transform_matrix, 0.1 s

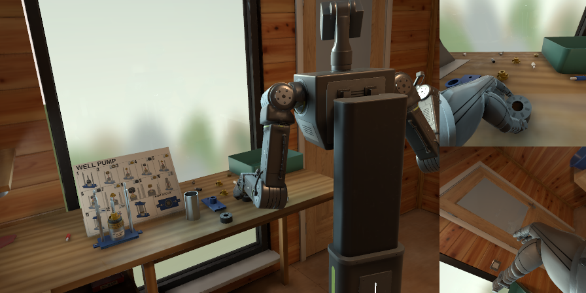R 399 -434 461, 75 65 12, 66 -74 -16, 81, tips 13 -10 103, 18 89 104, 3 90 105, -11 90 102, -24 88 86. L 438 243 22, 41 -46 -79, -75 -66 0, 31, tips 13 -9 105, 13 -67 105, 5 -37 60, -9 -34 53, -18 -33 48. Base. Camera -973 601 656, 95 -17 -26, -20 -98 -8
right matrix: 0.011 0.659 0.752 0.399 -0.199 -0.736 0.647 -0.434 0.980 -0.157 0.123 0.461; gripper: 0.081; thumb: 0.013 -0.010 0.103; index: 0.018 0.089 0.104; middle: 0.003 0.090 0.105; ring: -0.011 0.090 0.102; little: -0.024 0.088 0.086
left matrix: 0.525 -0.747 0.408 0.438 -0.589 -0.665 -0.460 0.243 0.615 0.002 -0.789 0.022; gripper: 0.031; thumb: 0.013 -0.009 0.105; index: 0.013 -0.067 0.105; middle: 0.005 -0.037 0.060; ring: -0.009 -0.034 0.053; little: -0.018 -0.033 0.048
base: 0.000 0.000 0.000

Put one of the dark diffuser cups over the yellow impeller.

right matrix: 0.011 0.659 0.752 0.400 -0.198 -0.736 0.648 -0.434 0.980 -0.156 0.123 0.461
left matrix: 0.525 -0.747 0.408 0.438 -0.589 -0.665 -0.460 0.243 0.615 0.002 -0.789 0.029; gripper: 0.016; thumb: 0.013 -0.021 0.103; index: 0.013 -0.055 0.103; middle: 0.005 -0.037 0.057; ring: -0.009 -0.034 0.052; little: -0.017 -0.033 0.046
